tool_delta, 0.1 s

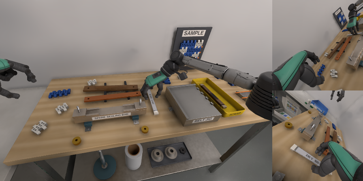R 90 421 478, -1 100 -1, -99 -1 -14, 40, tips 15 19 124, 24 75 125, 7 74 125, -10 40 66, -21 39 60. L -360 253 321, 11 94 33, -30 35 -89, 50, tips 15 -14 124, 24 -79 125, 6 -80 126, -10 -40 66, -21 -39 59. Base. Head -12 31. Camera 1300, 2 63 78, 100 -3 0

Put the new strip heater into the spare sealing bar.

R500498513500500500501t500500500i499501500r500500500l500500500 L500500500500500500499t500500500i500500500m500500500r500500500l500500500 B500500500
